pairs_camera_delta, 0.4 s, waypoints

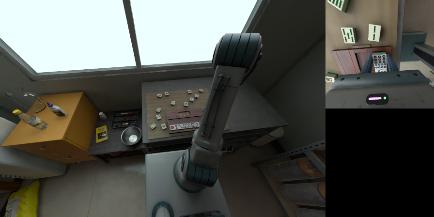R 307 104 787, -1 60 80, 13 79 -60, 39. Base. Camera 735, 0 -61 -79

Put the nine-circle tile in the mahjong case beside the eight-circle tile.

position x=+0 y=+5 z=+7 rotation rx=+0.0 ry=-0.1 rz=+0.0 grip=-10
